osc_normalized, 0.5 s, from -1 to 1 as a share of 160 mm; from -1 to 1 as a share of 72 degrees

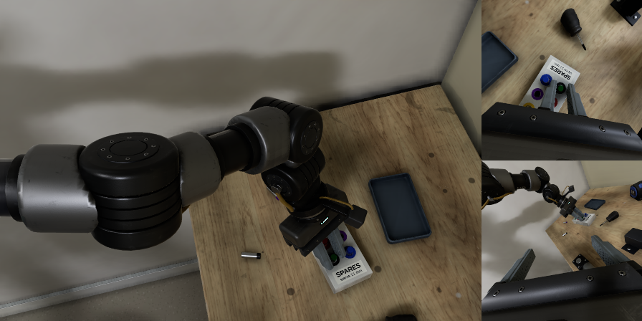R 493 -130 218, 28 91 -30, 85 -38 -35, 110. L 682 153 49, 23 -41 -88, -87 -50 0, 21. Camera 536 -90 855, 4 50 -87, 97 -21 -8

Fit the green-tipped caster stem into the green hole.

[0.000, 0.000, 0.000, 0.000, 0.000, 0.000, -1.00, -0.003, 0.001, -0.011, 0.000, 0.000, 0.000, 1.00]
